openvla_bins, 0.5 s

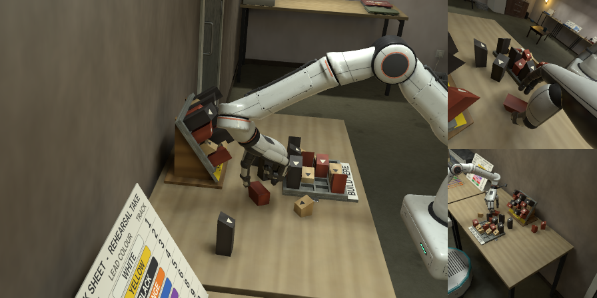R 111 93 1522, -12 80 58, 92 -14 37, 65, tips 21 23 177, 33 110 178, 9 110 178, -14 57 94, -30 55 85. Base. Camera 814, 6 -90 -44

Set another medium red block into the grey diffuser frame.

126 143 136 126 125 129 103 128 132 128 128 123 128 128 123 128 128 128 128 128 128 128 128 128 128
